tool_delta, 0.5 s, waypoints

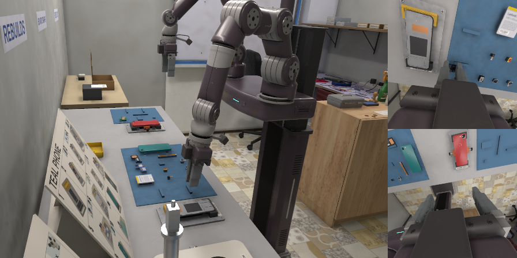R -99 250 1360, 0 100 0, -32 0 95, 94. L 24 479 825, -12 99 -3, -36 -1 93, 18. Base. Camera 534, 2 35 94, 100 -6 0

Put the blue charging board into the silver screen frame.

R500499500500500500500 L489415506502487504497
